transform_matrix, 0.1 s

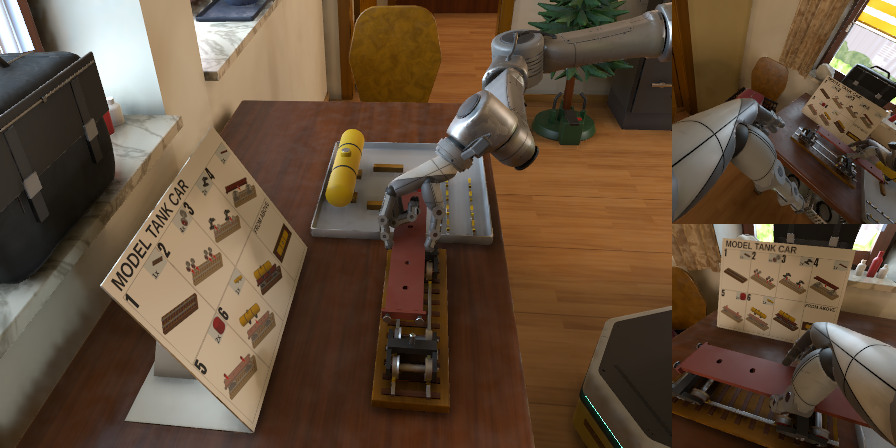R 807 11 118, 19 46 -87, 92 -39 0, 32, tips 13 17 134, 16 81 135, 7 49 67, -11 47 60. L 532 351 291, 31 -76 -57, -88 -46 12, 104, tips 9 10 133, 25 -112 135, 6 -113 135, -11 -113 131. Base. Camera 1066 740 707, -15 -80 -58, -97 22 -5
right matrix: 0.343 0.920 0.193 0.807 0.796 -0.393 0.460 0.011 0.499 -0.004 -0.867 0.118; gripper: 0.032; thumb: 0.013 0.017 0.134; index: 0.016 0.081 0.135; middle: 0.007 0.049 0.067; ring: -0.011 0.047 0.060
left matrix: 0.353 -0.882 0.313 0.532 -0.464 -0.455 -0.760 0.351 0.813 0.123 -0.570 0.291; gripper: 0.104; thumb: 0.009 0.010 0.133; index: 0.025 -0.112 0.135; middle: 0.006 -0.113 0.135; ring: -0.011 -0.113 0.131
base: 0.000 0.000 0.000

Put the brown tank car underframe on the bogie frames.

right matrix: 0.342 0.919 0.198 0.814 0.795 -0.395 0.461 0.054 0.501 0.000 -0.865 0.118; gripper: 0.017; thumb: 0.013 0.041 0.129; index: 0.019 0.058 0.130; middle: 0.007 0.049 0.068; ring: -0.011 0.046 0.060
left matrix: 0.352 -0.882 0.313 0.532 -0.464 -0.455 -0.760 0.351 0.813 0.123 -0.569 0.291
